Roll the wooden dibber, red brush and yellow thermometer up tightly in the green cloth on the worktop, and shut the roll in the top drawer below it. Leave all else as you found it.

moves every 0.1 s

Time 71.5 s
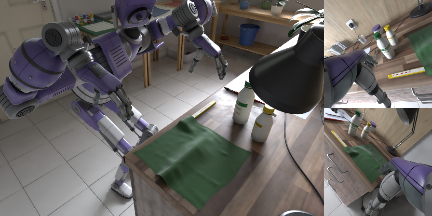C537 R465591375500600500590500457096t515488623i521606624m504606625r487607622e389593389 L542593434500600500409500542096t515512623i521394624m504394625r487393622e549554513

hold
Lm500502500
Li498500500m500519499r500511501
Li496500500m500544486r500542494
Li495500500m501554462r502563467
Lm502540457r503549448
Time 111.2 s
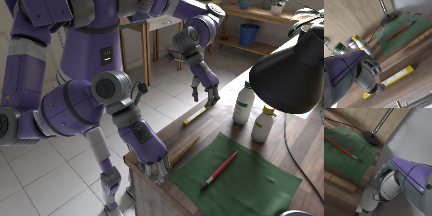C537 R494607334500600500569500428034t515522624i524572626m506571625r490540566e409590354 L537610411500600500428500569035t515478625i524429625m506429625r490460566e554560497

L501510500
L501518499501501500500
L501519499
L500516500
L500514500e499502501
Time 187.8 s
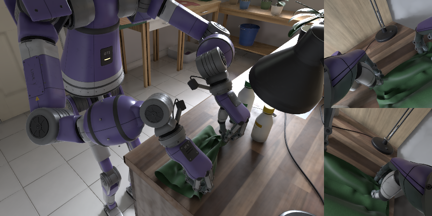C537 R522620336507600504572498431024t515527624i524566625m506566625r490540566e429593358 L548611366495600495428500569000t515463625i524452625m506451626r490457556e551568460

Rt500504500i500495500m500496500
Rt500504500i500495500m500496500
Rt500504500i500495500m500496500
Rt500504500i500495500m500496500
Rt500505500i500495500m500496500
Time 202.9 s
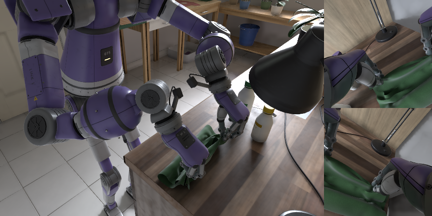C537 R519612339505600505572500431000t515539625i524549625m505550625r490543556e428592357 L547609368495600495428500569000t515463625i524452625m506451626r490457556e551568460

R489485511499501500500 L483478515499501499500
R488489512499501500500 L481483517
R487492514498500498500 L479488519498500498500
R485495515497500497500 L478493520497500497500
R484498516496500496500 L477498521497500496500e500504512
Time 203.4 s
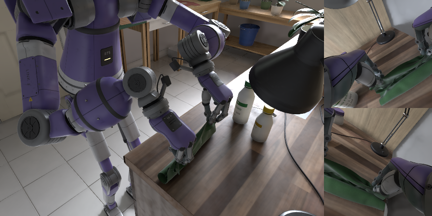C537 R513608345508600502572495430000t515539625i524549625m505550625r490543556e423593357 L538602376498600491428505569000t515463625i524452625m506451626r490457556e552568466

R485501515495500495500 L478502521497500496500e499505511
R487505513495500495500 L480507519496500495500e497508511
R489507512495500495500 L481512516495500495500e495511511
R492509508495500495500 L485514513496500496500
R494511505495500495500 L489515510497500496500
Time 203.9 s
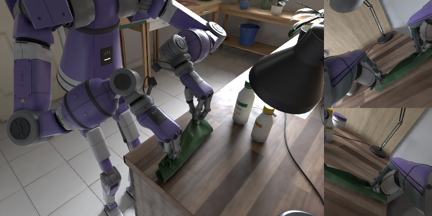C537 R507610351518598492571481432000t515539625i524549625m505550625r490543556e412597362 L528606386507598483429517568000t515463625i524452625m506451626r490457556e551572472

R496512503496500496500 L493516506497500497500
R498511503497500496500 L495517504497500497500
R499509502497500497500 L498518503497500497500
R498507502498499498500 L500518501497500496500
R498508501499499499500 L502517499497500497500
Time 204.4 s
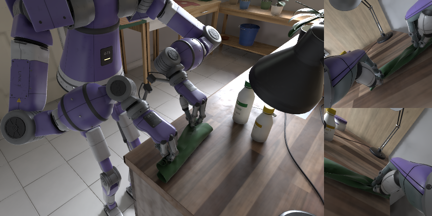C537 R506614353524596487570473433000t514539625i524549625m505550625r490543556e406599365 L526615387513597478430525567000t515463625i524452625m506451626r490457556e548577476

R498509501499500499500 L502514497497500498500
L502508498
L501503499
R501502499 L500500500500500499500
L500500500
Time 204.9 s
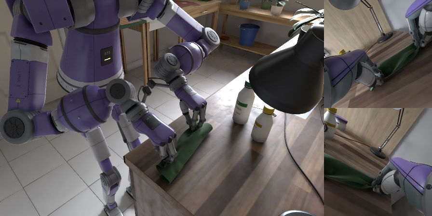C537 R506616353525596486569472433000t514539625i524548625m505550625r490543556e405599366 L527618386515596476431528567000t515463625i523452625m506451626r490457556e547579477

hold
hold
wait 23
R498501502t502513496i498494498 L498500502500500501500t501485495m500506497
R496502504501500501500t501504498i500502500m501503500r500499503 L497500503501500501500t501494497i500497501m500497499r500501503
R494503505t501491500i502515501m501515501r500498508 L496500504501500501500t500507499i501485502m500485500r500501506
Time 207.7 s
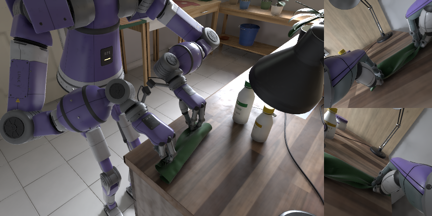C537 R505616353524596486569473433000t515539625i524549625m506551625r490542556e404599366 L526618387514596476431527567000t515463625i523451625m507450626r490457556e546579477

R494503505501500501500t501484500i501520501m501520501r500499507 L496500504501500501500t500515499i501480500m500479500r500502509
R495502505t500483500i499519500m500518500r500499506 L496500504501500502500t500517500i500481499m500482500r500502507e502498499
R495502505501500501500r500499504e496498499 L496499504502500502500t500510500e502497498
R495502505t500496500m500503500 L494495506504500504500r500500502e502496498
R495501505501500501500 L492490508506500506500i500499500e503494497
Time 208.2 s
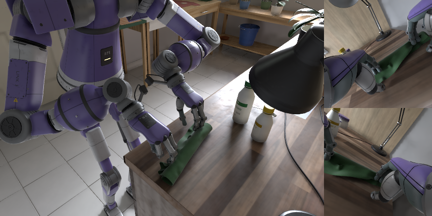C537 R502617356523597488570475433035t515522624i524571626m506573625r490540566e402599367 L524617389511597479430522568034t515478624i524429625m506429625r490460566e547578477

R494501506502500502500m500499500 L496483512507500508500
R494498506502500503500 L501477514508500508500
R492493507504500504500 L507473515509500509500
R492487508506500506500 L511472516509500509500
R494479505507500508500 L513470516508500509500
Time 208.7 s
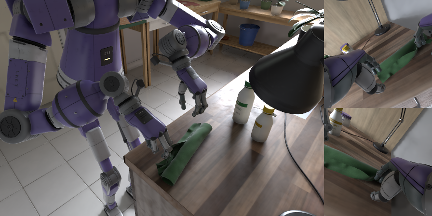C537 R498615360517598493571483432035t515522625i524571626m506572625r490540566e402599366 L524606397496600493428502569035t515478624i524429625m506428625r490460566e552570479

R497472502508500508500 L512472515508501508500
R499466498508500508500 L507482510505501505500
R500468498507499507500 L502494504502500502500
R500480499504499505500 Le502496499
hold
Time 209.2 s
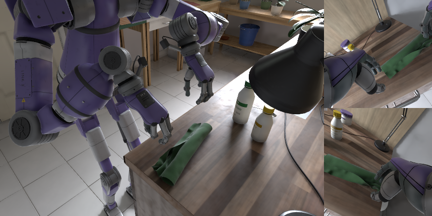C537 R497601360505600505573500431035t515522625i524571626m506572625r490540566e416596360 L527598402489599501429491569035t515478624i524429625m506428625r490460566e555564481

R500499500
hold
B499500500
B492498500
L500500500 B479496501
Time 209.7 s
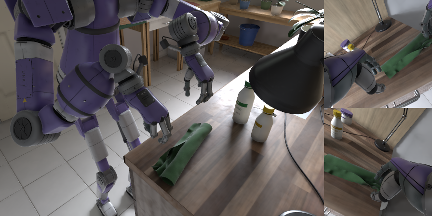C537 R496601361504600506572501431035t515522625i524571626m506572625r490540566e416596360 L527598402489599501429491569035t515478624i524429625m506428625r490460566e554564482

R498499501 L498499501 B464493501
B451490502
B442488502
B439488502
B442488502
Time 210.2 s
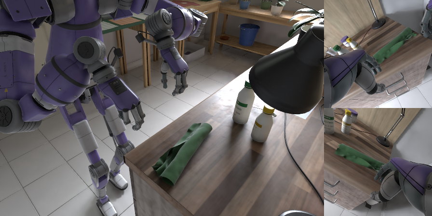C537 R475601375505600505573500432035t515522625i524571626m506572625r490540566e395596374 L505598417489599501428492569035t515478624i524429625m506428625r490460566e533564496

B446489502
B456491502
B469494501
B485497500
hold
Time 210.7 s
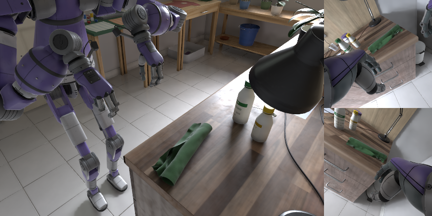C537 R457600387505600505573500432035t515522625i524571626m506572625r490540566e378596385 L487598429489599500428492569035t515478624i524429625m506428625r490460566e515564508

hold
hold
hold
hold
hold
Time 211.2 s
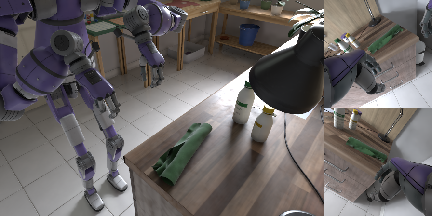C537 R458601386504600505573500432035t515522625i524571626m506572625r490540566e378596385 L489598428489599501428492569035t515478624i524429625m506428625r490460566e516564508

hold
L508512503496500494500
L515523507491500488500
L519529510489500486500
L519529510489500486500
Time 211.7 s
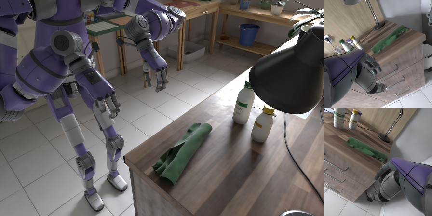C537 R458601386504600505573500432035t515522625i524571626m506572625r490540566e378596385 L494606430502600491428508569035t515478624i524429625m506428625r490460566e513566517

L519529510489499485500
L519530510489499485500
L517529508489500485500
L516529507489500485500e488509517
L514528505488500486500e489511510
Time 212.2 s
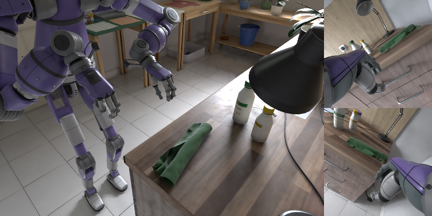C537 R458601386504600505573500432035t515522625i524571626m506572625r490540566e378596385 L505620433527592472433539564035t515478624i524429625m506428625r490460566e507571530

L513528503488500486500
L510528500488500486500
L508525497488500486500
L505525495487500486500
L504524494487500486500
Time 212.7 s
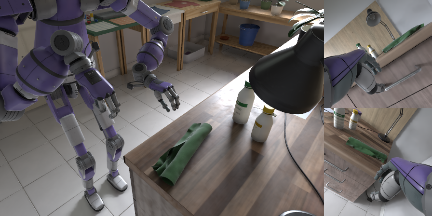C537 R458601386504600505573500432035t515522625i524571626m506572625r490540566e378596385 L510632432546577455445564553035t515478624i524429625m506428625r490460566e500581530

L503524493487500486500
L502523492488500487500
L500515495493500492500
hold
hold
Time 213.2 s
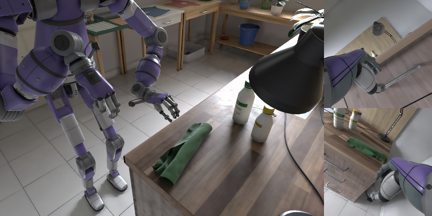C537 R458601386504600505573500432035t515522625i524571626m506572625r490540566e378596385 L512642429559557443459582540035t515478624i524429625m506428625r490460566e493591524

hold
L506506494e502501491
L512512489
L515515486
L513515488500500501500
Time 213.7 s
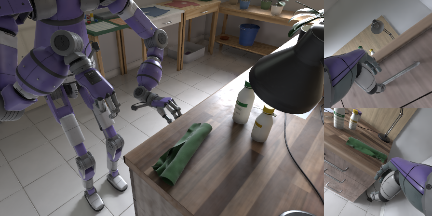C537 R458601386504600505573500432035t515522625i524571626m506572625r490540566e378596385 L515646425559557443459582540035t515478624i524429625m506428625r490460566e493592519

L512513489
L511511490
L510509490
L508508492
L505505495
